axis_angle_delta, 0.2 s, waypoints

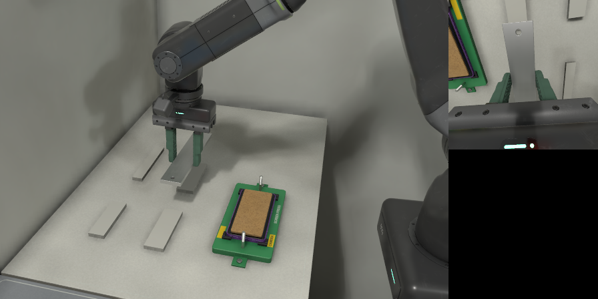R 570 -89 84, 0 0 -100, 99 -13 0, 39. Camera 401 703 566, 10 -86 -50, -99 -13 3

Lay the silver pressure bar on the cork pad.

position: -4.3 2.8 0.0; rotation: 0.10 0.44 0.89 0.8; gripper: 2.6
